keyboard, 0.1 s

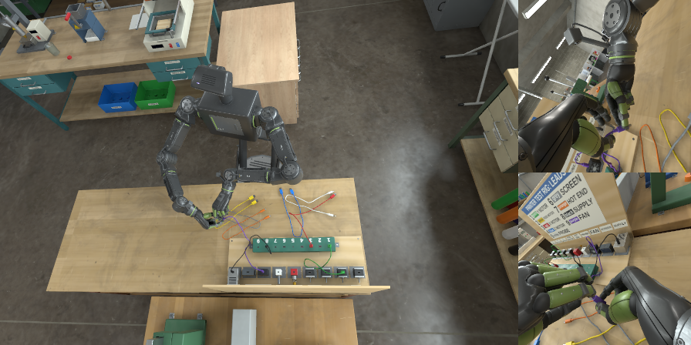R -401 1358 414, 84 48 24, 14 25 -96, 0, tips 16 37 124, 16 57 125, 7 45 63, -11 43 56, -22 42 51. L -379 1318 423, 5 88 -47, 67 32 67, 24, tips 15 -28 124, 24 -67 125, 6 -66 125, -10 -40 66, -21 -39 59. Base. Camera 1492, -13 89 44, 99 15 0

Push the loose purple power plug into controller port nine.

R> thumb -2 0 -1 L> a1 f4 s2 j1
